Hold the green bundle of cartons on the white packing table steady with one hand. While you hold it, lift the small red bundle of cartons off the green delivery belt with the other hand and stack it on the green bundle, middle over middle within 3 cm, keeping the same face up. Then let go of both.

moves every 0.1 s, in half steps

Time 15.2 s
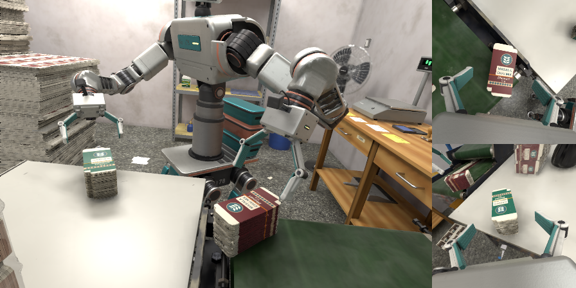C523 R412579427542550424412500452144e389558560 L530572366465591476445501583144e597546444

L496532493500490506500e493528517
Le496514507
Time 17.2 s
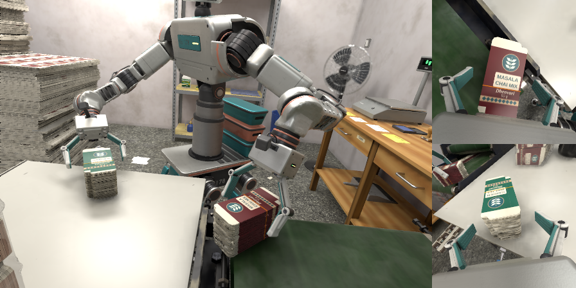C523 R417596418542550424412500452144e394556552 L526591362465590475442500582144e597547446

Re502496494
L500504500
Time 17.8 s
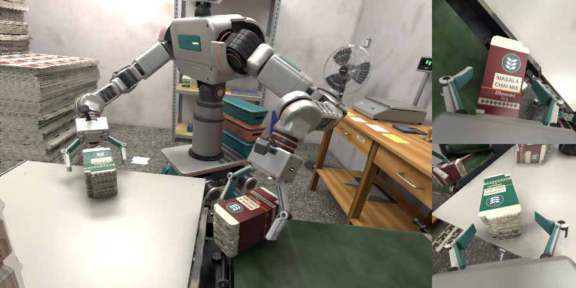C523 R417598418542550424412500452144e395555551 L526592362465590474442500581144e598547446

R500500500500500500460 L500500500500500500460
L500500500500500500460
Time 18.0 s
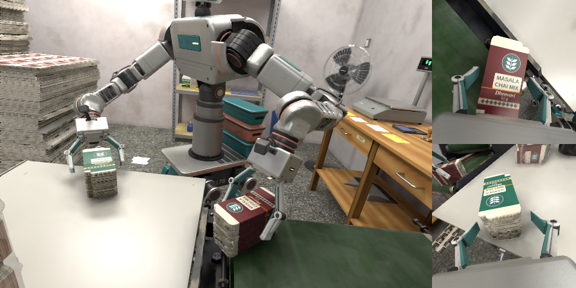C523 R417598418541550424412500452116e395555551 L526592362465590474442500581109e598547446

R500500500500500500460 L500500500500500500460
R500500500500500500460 L500500500500500500460
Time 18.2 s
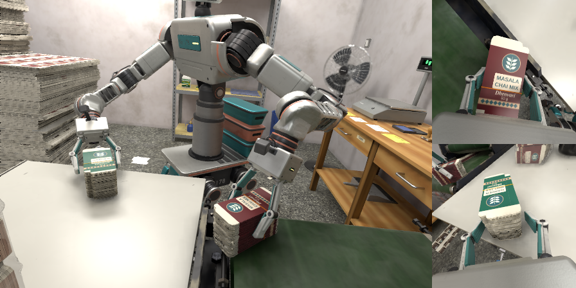C523 R417598418541550424412500452104e395555551 L526592362465590474442500581077e598547446

R500500500500500500460 L500500500500500500460
R500500500500500500460 L500500500500500500490
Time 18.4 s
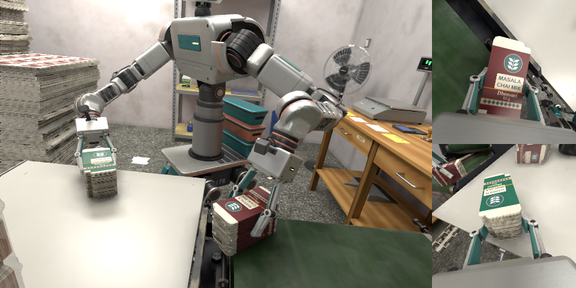C523 R417598418542550424412500452075e395555551 L525592362465590474442500581076e598547446

R500500500500500500460 L500500500500500500490
R500500500500500500490 L500500500500500500490
R500500500500500500490
R500500500500500500490 L499490502
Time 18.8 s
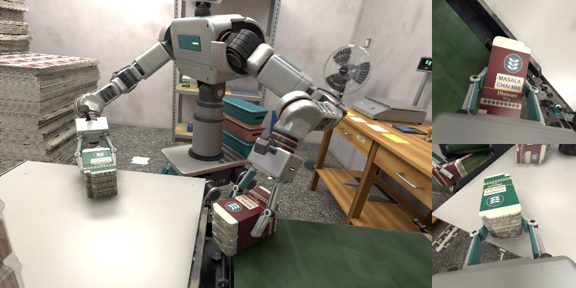C523 R417598418542550424412500452075e395555551 L526592362465590474442500581076e598547446

L498472501
L484444505500498500500e507472483
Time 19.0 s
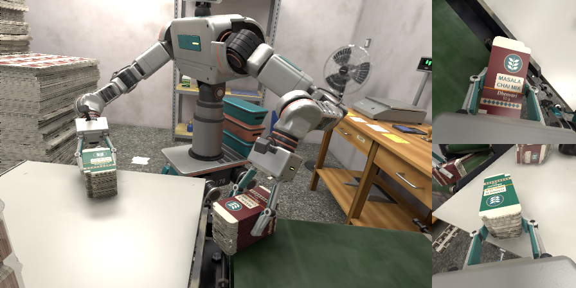C523 R417598417542550424412500452075e395555551 L525591362464590474442500581076e598546446

L467414513e507458471
L440400524500496500500e503448457
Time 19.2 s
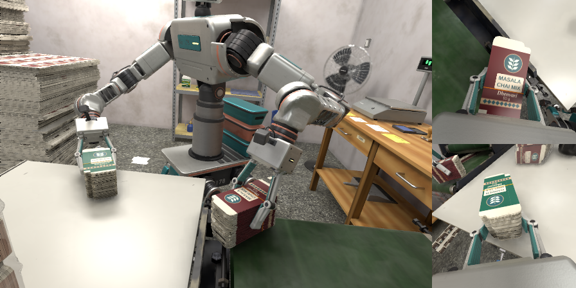C523 R417598417542550424412500452075e395555551 L524585363465590474441500581076e599543444

L418398535500494500500e494442444
L397410544502490501500e487438433
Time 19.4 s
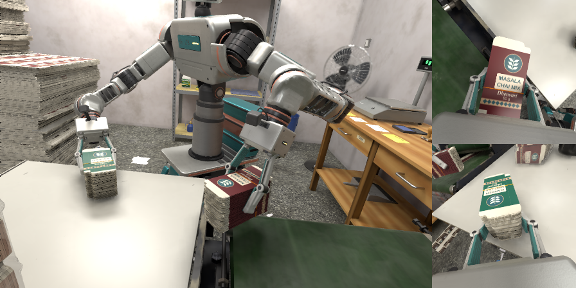C523 R417598417541550424412500452075e395555551 L518577365465590473440501580076e599539440

L382424550502488501500e477436424
L373440553502488501500e464434414
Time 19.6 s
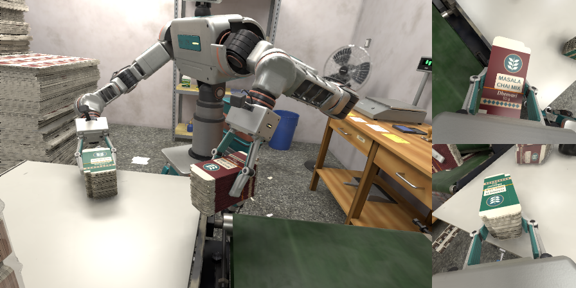C523 R417598417542550424412500452075e395555551 L509570369466590472437500578076e597533434

L368452556499490502500e449428407
L365460559499490502500e438426403
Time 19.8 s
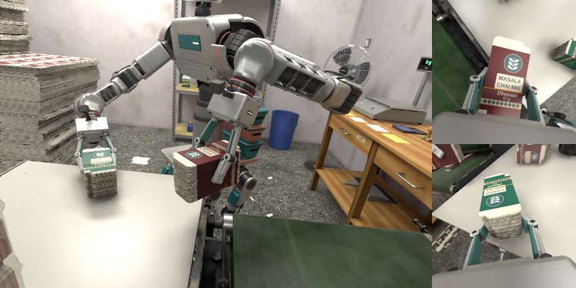C523 R417598417542550424412500452075e395555551 L499566373467590471435501576076e594528427

R500500500 L363468558499488502500e424420399
L362476560501488502500e406414398
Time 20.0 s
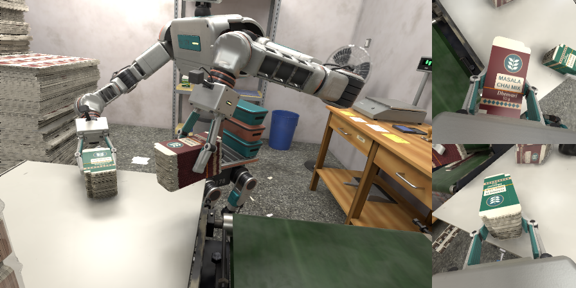C523 R417598417542550424412500452075e395555551 L488563377468590470433501574076e588522419

L362482560501488502500
L362488560502488501500
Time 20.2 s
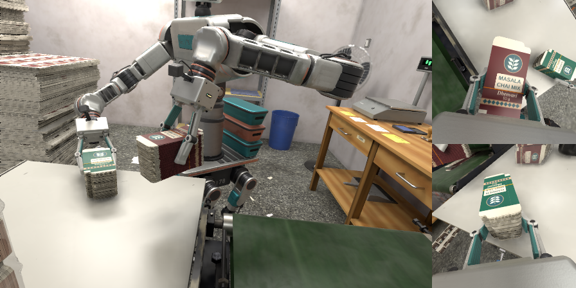C523 R417598417541550424412500452075e395555551 L477562382469590469430501571076e580514410

L360492560499488502500
L360498560499488502500
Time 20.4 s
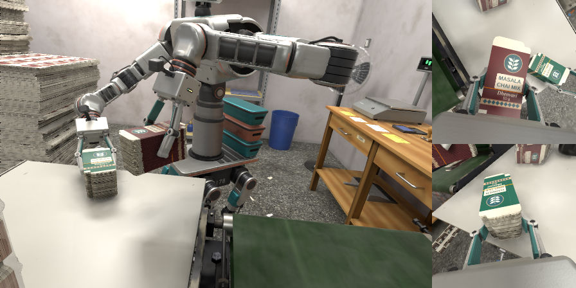C523 R417598417541550424412500452075e395555551 L466561387470590468428501569076e569505403

L360504562499490502500e332404440
L360510560501490502500
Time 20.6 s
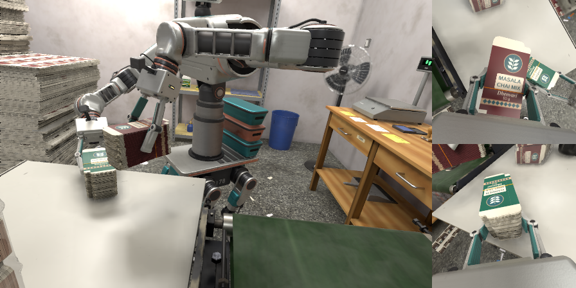C523 R417598417541550424412500452075e395555551 L454561391471590467425501566076e556498397

L360514560501488502500
L370518556502488501500
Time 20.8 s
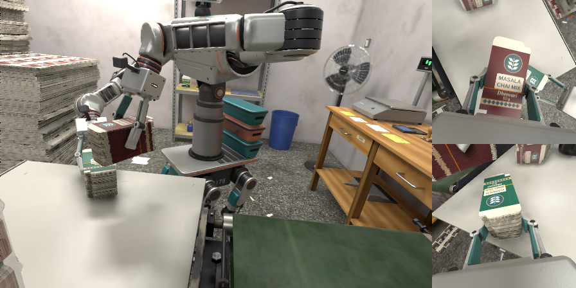C523 R417598417541550424412500452075e395555551 L443563396472590466423501564076e541491394

L382522552499490502500
L404522540499492502500
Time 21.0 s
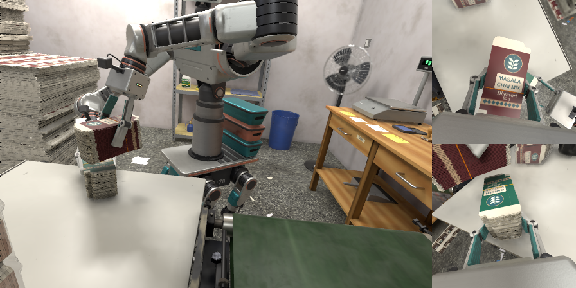C523 R417598417541550424412500452075e395555551 L433564401474590465421501561076e527487393

L430518529
L457512516
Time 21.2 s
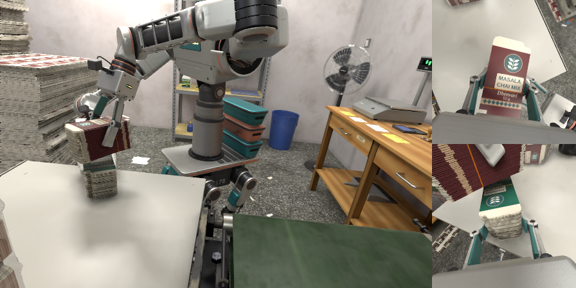C523 R417598417542550424412500452075e395555551 L426566403474590464420501560076e518485394

L479506508
L491502503
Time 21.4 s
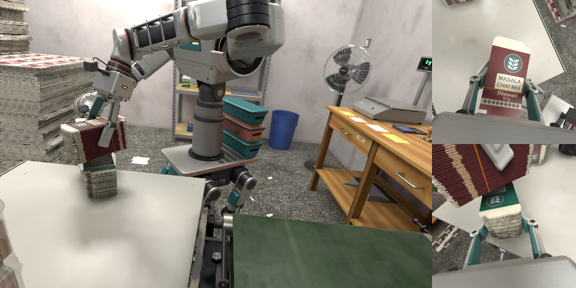C523 R417598417542550424412500452075e395555551 L424567404474590464420501560076e515485394

hold
hold
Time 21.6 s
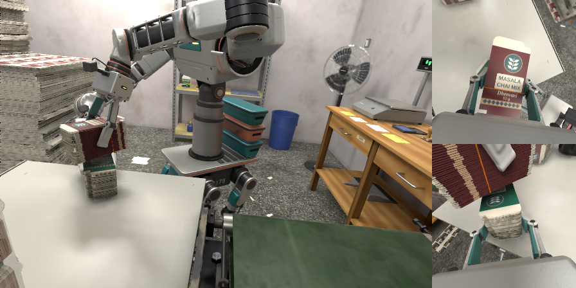C523 R417598417542550424412500452075e395555551 L424567405474590464420500560076e515486394

hold
L501506498
L501514498e496500501
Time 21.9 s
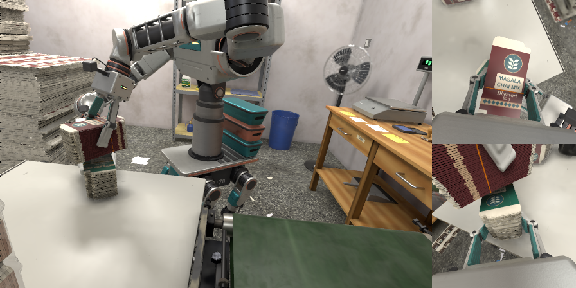C523 R417598417542550424412500452075e395555551 L423567405474590464420500560076e515486394

L501528498
L500534500
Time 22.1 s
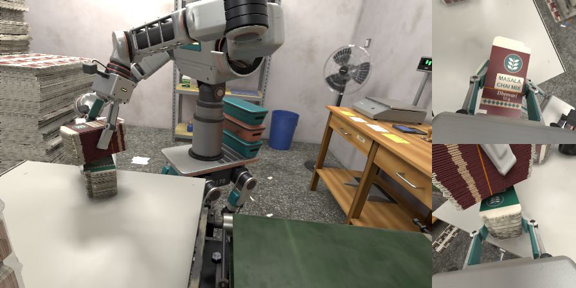C523 R417598417542550424412500452075e395555551 L423569404474590464420500560076e514486394

L502534501
L502526501
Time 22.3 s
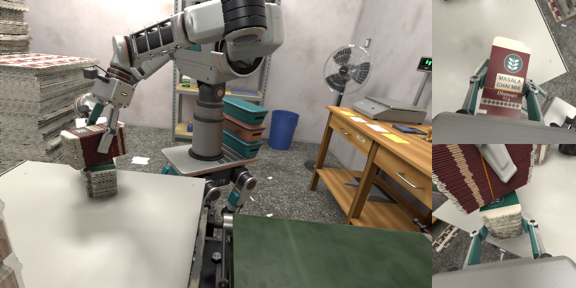C523 R417598417542550424412500452075e395555551 L424572404474590464420500560076e514487394

hold
L500508500
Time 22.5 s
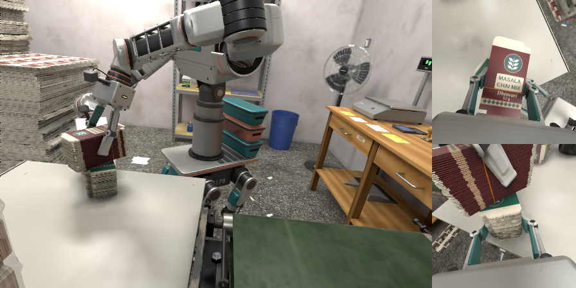C523 R417598417541550424412500452075e395555551 L424573404473590464420500560076e514488394

hold
hold
R500500500500500500540 L500508500500498500540
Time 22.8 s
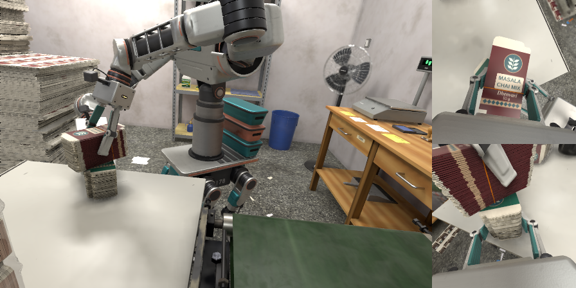C523 R417598417541550424412500452075e395555551 L424573404474590464420500560076e513488394

R500500500500500500540 L500508500500498500540
R500500500500500500540 L500508500500498500540
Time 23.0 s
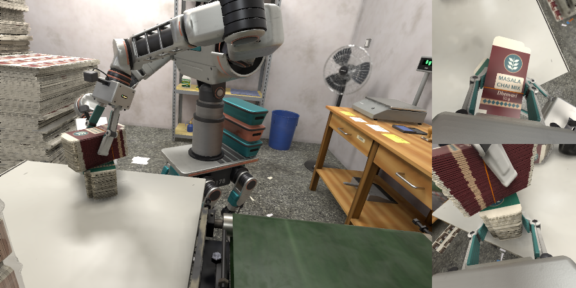C523 R418598418542550424412500452093e395555551 L424574404474590465420500560080e513488394

R498500499500500500540 L500504500500500500540
R500498500500500500528 L499498502500500500540
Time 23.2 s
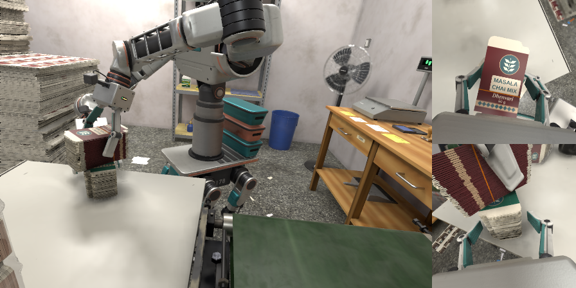C523 R417598417541550424412500452117e395555551 L423574404474590464420500559117e513488394

L502498501500500500528
L500500500
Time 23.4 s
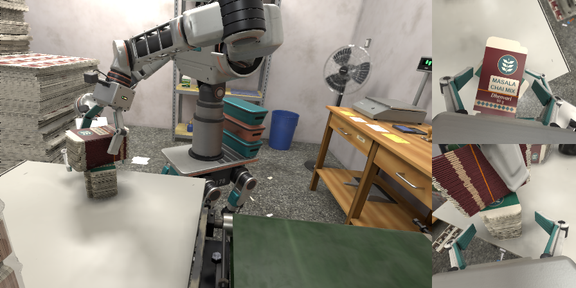C523 R417598418541550424412500452144e395555551 L424574404474590465420500559144e513488394

hold
R499498502 L502498501
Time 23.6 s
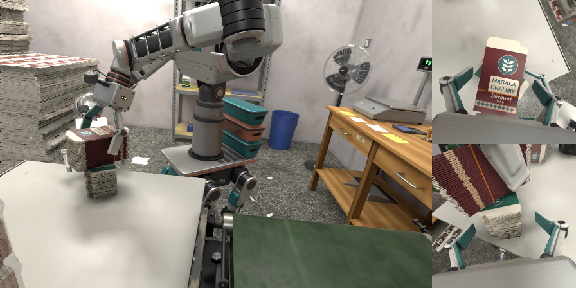C523 R417598417541550424412500452144e395555551 L424574404474590464420500559144e513488394

R495492511 L505480506
R487484523 L512458510
